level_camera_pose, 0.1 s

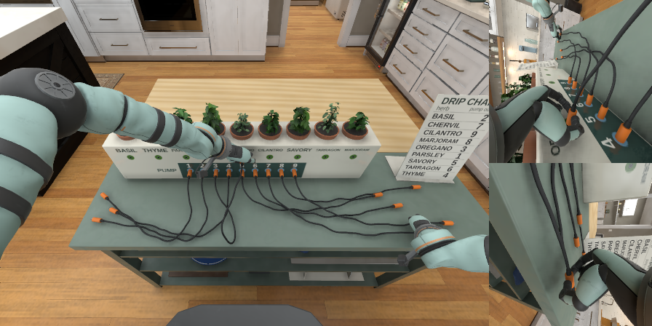R 522 613 250, 64 77 -4, 6 0 100, 2, tips 14 29 90, 16 50 91, 6 37 53. L -8 518 456, 4 85 53, -100 0 8, 2, tips 18 -29 90, 16 -50 92, 6 -38 52. Base. Head 0 45. Camera 1411, 0 76 65, 100 0 0
R631653313564577496506500600002t500500500i500500500m500500500 L498630364504585553400500508002t500500500i500500500m500500500 B500500500 E500500

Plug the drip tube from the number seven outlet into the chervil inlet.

R621648315563577502495501600000t502515491i503485490m500501499 L497629364504585553400500508004i499498500
